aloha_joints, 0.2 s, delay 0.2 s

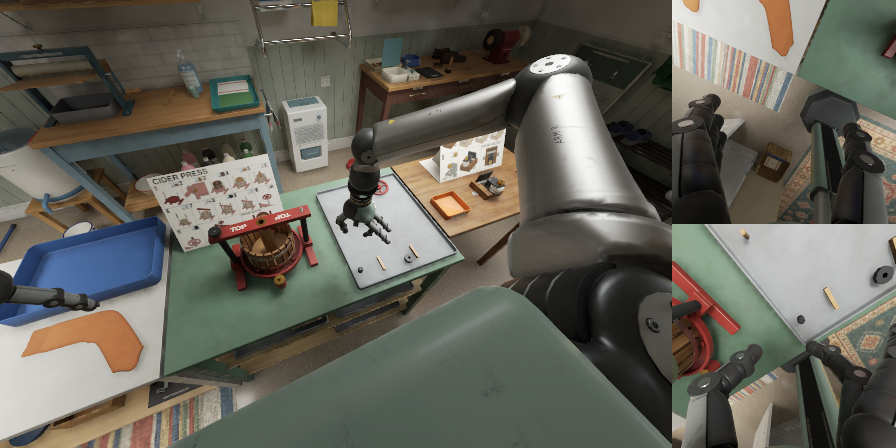R joints 107 46 -127 111 -62 2 -82, 495 -253 1007, 0 1 -100, -59 -81 -1, 47, tips 0 -33 145, 23 102 129, 0 32 147, -23 103 129. L joints -19 135 25 129 -74 27 -108, 405 388 1218, -6 20 -98, 24 -95 -21, 126, tips 0 76 145, 23 -74 147, 0 -74 147, -23 -74 147. Torso joints 874. Base. Head -24 52. Camera 138 -16 1594, 55 -26 -79, -41 -91 1
[-0.331, 2.359, 0.433, 2.245, -1.284, 0.477, -1.882, 1.00, 0.000, 0.076, 0.145, 0.023, -0.074, 0.147, 0.000, -0.074, 0.147, -0.023, -0.074, 0.147, 1.859, 0.802, -2.208, 1.930, -1.083, 0.034, -1.432, 0.38, 0.000, -0.033, 0.145, 0.023, 0.102, 0.129, 0.000, 0.032, 0.147, -0.023, 0.103, 0.129, 0.874, 0.000, 0.000, 0.000, -0.418, 0.907]

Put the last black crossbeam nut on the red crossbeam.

[-0.329, 2.360, 0.433, 2.245, -1.286, 0.480, -1.882, 1.00, 0.000, 0.076, 0.145, 0.023, -0.074, 0.147, 0.000, -0.074, 0.147, -0.023, -0.074, 0.147, 1.694, 1.056, -2.162, 1.908, -1.072, -0.101, -1.697, 0.38, 0.000, -0.033, 0.145, 0.023, 0.102, 0.129, 0.000, 0.031, 0.146, -0.023, 0.102, 0.129, 0.874, 0.000, 0.000, 0.000, -0.418, 0.906]
